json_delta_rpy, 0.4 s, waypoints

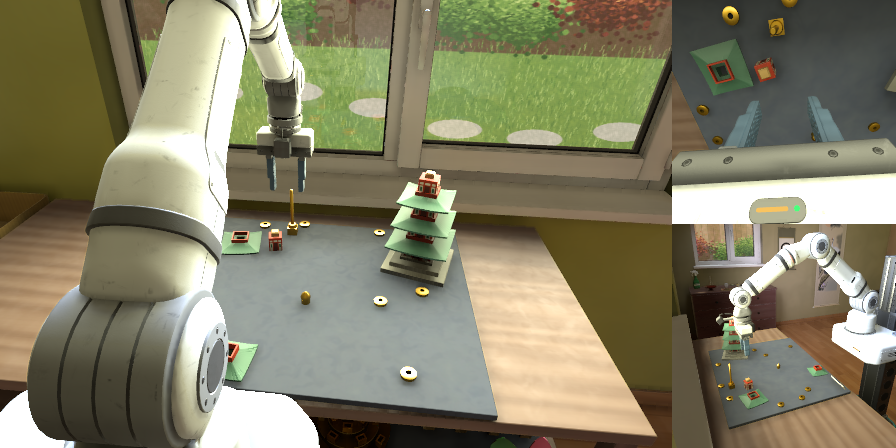R 689 16 182, -3 0 -100, 1 -100 0, 51. Base. Camera -159 -167 600, 86 7 -51, 10 -99 2

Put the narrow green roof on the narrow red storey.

{"arm": {"position": {"x": 6.5, "y": 115.5, "z": -102.3}, "rotation": {"roll": 0.2, "pitch": -1.4, "yaw": 7.9}}, "base": {"forward": -0.1, "left": 0.0, "turn_left": 0.0}}
